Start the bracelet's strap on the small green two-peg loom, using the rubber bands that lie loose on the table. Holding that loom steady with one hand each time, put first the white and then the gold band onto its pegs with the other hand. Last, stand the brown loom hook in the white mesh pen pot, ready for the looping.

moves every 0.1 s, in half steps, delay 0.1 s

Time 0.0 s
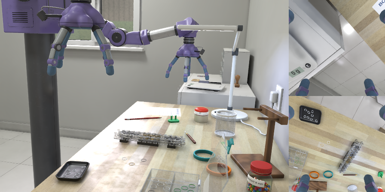C512 R456524465500600500558500581195t500390679i609500679m500609679r391500679 L562557647500600500479500402195t500610679i610500679m500390679r390500679

hold
Ri503500499r497500499
Ri513500494r487500494
Ri523500489r477500489
Ri526500486r474500486
Ri521500486r479500486
Ri513500490r487500490
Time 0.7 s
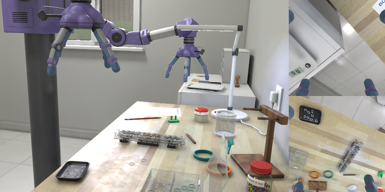C512 R456524465500600500558500581195t500390679i636500666m500609679r364500666 L562557647500600500479500402195t500610679i610500679m500390679r390500679

Ri505500496r495500496
Ri505500496r495500496
Ri504500496r496500496
Li503500499r497500499
Ri503500497r497500497 Li513500495r487500495
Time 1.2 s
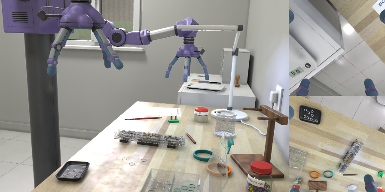C512 R456524465500600500558500581195t500390679i643500660m500609679r357500660 L562557647500600500479500402195t500610679i610500679m500390679r390500679

Ri505500496r495500496 Li523500489r477500489
Li529500483r471500483
Ri503500497r497500497 Li522500484r478500484
Li511500491r489500491
Li505500496r495500496
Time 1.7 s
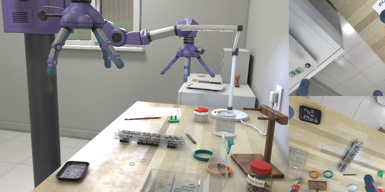C512 R456524465500600500558500581195t500390679i646500657m500609679r354500657 L562557647500600500479500402195t500610679i641500662m500390679r359500662

hold
Rt500501500m500499500 Lt500499500i506500495m500501500r494500495
Rt500512500m500488500 L497502488496502499500t500488500m500512500
Rt500512500 L494506468488506501500t500488500m500512500
Rt500510499m500489499 L489512447480512501500t500490500m500511500
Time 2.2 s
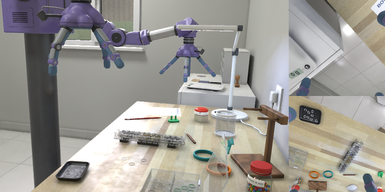C512 R456524465500600500558500581184t500398679i646500657m500602680r354500657 L561557645500600498478498403184t500602679i645500658m500398679r355500658

Rt500506500m500490500 L488514431471516501500t500494500m500511500
Rt500505500m500489500 L484514424467516500500t500495500m500511500
Rt500505500m500488500 L483510422465514498500t500495500m500511500
Rt500507500m500489500 L483506420465514498500t500493500m500511500
Rt500508500m500489500 L483502420465514498500t500492500m500511500
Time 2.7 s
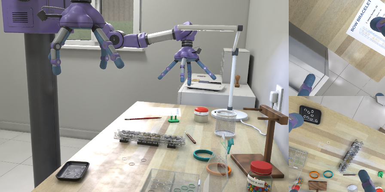C512 R456524465500600500558500581155t500409679i646500657m500584679r354500657 L558560625499596472465473410156t500591679i646500658m500415679r354500658

Rt500508500m500488500 L483500422464514496500t500492500m500511500
Rt500508500m500488500 L482498424464512494500t500492500m500511500
Rt500508500m500488500 L484492426464508494500t500492500m500512500
Rt500508500m500488500 L484492426464508494500t500492500m500512500
Rt500508500m500488500 L485488430464506494500t500492500m500512500
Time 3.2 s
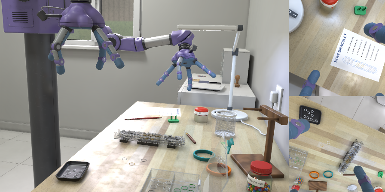C512 R456524465500600500558500581125t500422679i646500657m500567679r354500657 L553559604498583444454449427126t500578679i646500658m500432679r354500658

Rt500508500m500488500 L486486433463504492500t500492500m500512500
Rt500511500m500488500 L489484437463502492500t500490500m500512500
Rt500512500m500487499 L491482438463500490500t500488500m500513500
Rt500512500m500487494 L492482442463498490500t500488500m500513500
Rt500512500m500488489 L494482448463496490500t500487500m500513500
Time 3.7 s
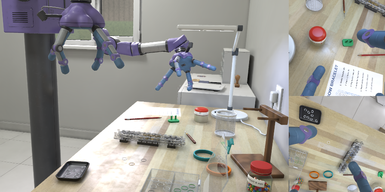C512 R456524465500600500558500581089t500439679i646500657m500548678r354500657 L550554586501560420448432448091t500562679i646500657m500451679r354500658

Rt500512500m500487486 L497484453463494490500t500487500m500513500
Rt500513496m500489490 L502484458463492490500t500487499m500507499
Rt500513491m500489495 L504488464465488492500t500487499m500506499
Rt500511489m500490498 L507490470467484491500t500487500m500504500
Rt500512488m500487499 L509494477470480493500t500495500m500501500
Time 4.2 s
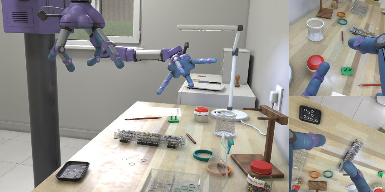C512 R456524465500600500558500581049t500460672i646500657m500528663r354500657 L551549574512532406445423467056t500541679i646500657m500465679r354500657

Rt500511493m500489500 L513498485470478493500t500496498i498500501m500511497r502500501
Rt500508496m500495500 L517506492471476492500t500496500i499500500m500501500r501500500
Rt500505499m500496500 L520514497472474494500t500494498i498500501m500507497r502500501
Rt500504500 L522522505475472498500t500489496i495500504m500512494r505500504
Rt500504500 L522532513479470499500t500499500i501500499m500501500r498500499
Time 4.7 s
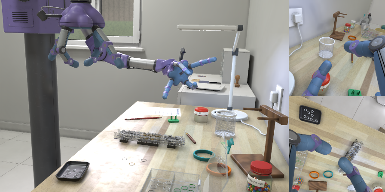C512 R456524465500600500558500581024t500473663i646500657m500517663r354500657 L556549571533505406446419477039t500531677i644500659m500473677r356500659

Rt500506500 L521538518484468500500t500499500i499500502m500502500r501500502
Rt500506500 L519542520486468503500t500505503i504500497m500490504r497500497
Rt500505500 L515540519489472505500m500492503
Rt500501499m500500499 L512532516492480502500
Rt500502498i497500502m500497497r503500502 L507522511496488501500i504500497
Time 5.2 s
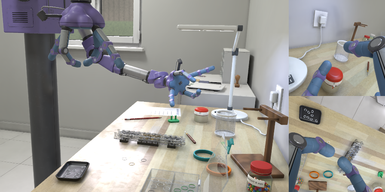C512 R456524465500600500558500581015t500481663i646500657m500516663r354500657 L562558576556494417454415475043t500532678i643500660m500470678r355500658

Rt500503500i500500501m500501500r500500501
Rm500501501 L500502500i502500498
hold
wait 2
R500500498
R501500496
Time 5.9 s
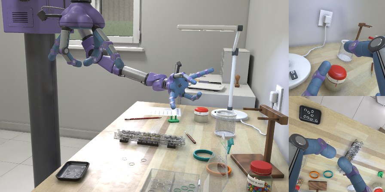C512 R456524465500600500558500581012t500484663i646500657m500516663r354500657 L563560577559494419455415474045t500532679i646500658m500468679r354500657

R502498491500500498500
R501498485
R502498481499500496500
R503498477497500497500
R502500473497500495500
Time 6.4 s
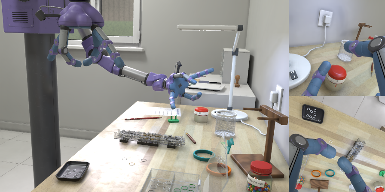C512 R456523461502600500558499581012t500484663i646500657m500516663r354500657 L563560577558494419455415474045t500532679i646500658m500468679r354500657

R503500468497500495500
R502502467497502495500
R503500462497502495500
R501502461497502495500
R500506459497502495500
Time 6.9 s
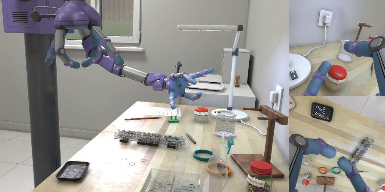C512 R457523452507600497559499581012t500484663i646500657m500516663r354500657 L563560577558494419455415474045t500532679i646500658m500468679r354500657

R500510459495502495500
R502512458495500495500
R502514456497502495500
R500518459497502495500
R501522461497502495500
